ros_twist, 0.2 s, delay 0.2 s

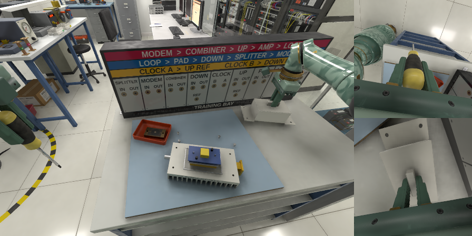R 604 -492 101, -1 1 -100, 97 -26 -1, 14. L 395 290 264, -1 0 -100, 100 4 -1, 29. Base. Head -7 44. Camera 162 -10 492, 71 -9 -70, -12 -99 0

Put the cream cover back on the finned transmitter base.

right_twist: {linear: {x: -0.106, y: 0.182, z: 0.071}, angular: {x: 0.00, y: 0.00, z: 0.00}}
right_gripper: {position: 0.000}
left_twist: {linear: {x: 0.000, y: 0.000, z: 0.000}, angular: {x: 0.00, y: 0.00, z: 0.00}}
left_gripper: {position: 0.000}
cmd_vel: {linear: {x: 0.000, y: 0.000}, angular: {z: 0.00}}
head: {pan: 0.00, tilt: 0.00}
